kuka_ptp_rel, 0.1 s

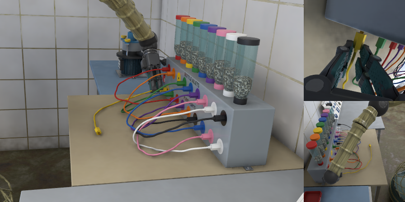R joints 86 -18 33 39 -69 -83 59, 865 94 52, 1 -59 -81, -8 -81 59, 17. Torso joints 807. Base. Camera 327 -1335 503, 32 89 -32, 94 -32 5

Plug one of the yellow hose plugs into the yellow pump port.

PTP_REL {A1 -0.39, A2 -0.09, A3 -0.11, A4 -1.05, A5 0.03, A6 -0.15, A7 -0.70}
GRIP(7.7)
